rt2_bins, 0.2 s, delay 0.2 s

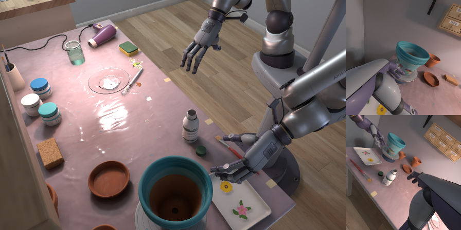R 468 -77 208, 1 0 -100, 89 46 1, 106, tips 16 -40 116, 32 145 114, 6 146 115, -21 145 111. L 602 289 173, 51 -60 -61, -69 -71 12, 95, tips 17 4 137, 28 -107 138, 6 -107 138, -17 -107 134. Camera 887 596 779, -26 -62 -74, -92 39 0

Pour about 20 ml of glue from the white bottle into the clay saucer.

0 128 128 128 128 128 128 0 128 128 128 128 128 128 128 128 128 128 128 128 122 127 122 127 138 126 26 128 128 128 128 128 128 128 128 128 128 128 128
